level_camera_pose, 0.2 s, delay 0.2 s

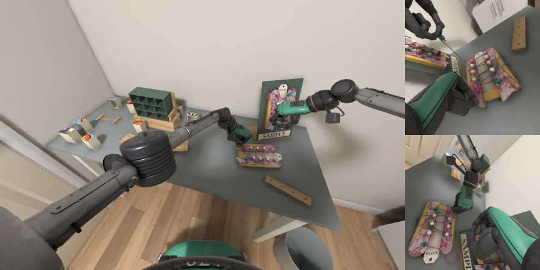R 316 384 417, 1 99 12, -88 -4 46, 0, tips 18 39 106, 19 50 108, 7 45 63, -10 43 56, -22 42 51. L 187 518 425, 6 100 1, -99 6 -13, 0, tips 10 -49 117, 20 -34 117, 6 -45 64, -10 -42 56, -22 -42 51. Base. Head 0 41. Camera 538, 0 72 69, 100 0 0
R579596354501599512412496546000t500500500i500500500m500500500r500500500l500500500 L547629356506600501401506487000t500500500i500500500m500500500r500500500l500500500 B500500500 E500500

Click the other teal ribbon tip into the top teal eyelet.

R584598355503599511420496560000t500507497i501494496r500499500 L547632356506600501401506487000t508479488i504517486r500499500
